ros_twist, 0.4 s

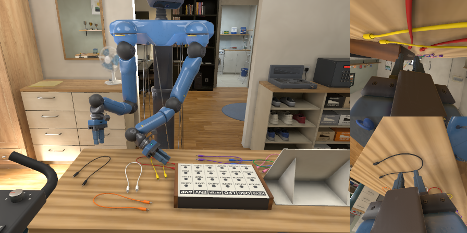R 412 -326 904, 30 5 -95, -85 46 -24, 28. L 504 45 849, 29 81 -50, -94 34 0, 28. Base. Camera 1525 92 1469, -94 0 -35, -1 100 1

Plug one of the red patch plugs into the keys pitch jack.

right_twist: {linear: {x: 0.000, y: 0.000, z: 0.000}, angular: {x: 0.00, y: 0.00, z: 0.00}}
right_gripper: {position: 0.028}
left_twist: {linear: {x: 0.021, y: 0.065, z: -0.069}, angular: {x: 0.00, y: 0.00, z: 0.03}}
left_gripper: {position: 0.028}
cmd_vel: {linear: {x: 0.000, y: 0.000}, angular: {z: 0.000}}
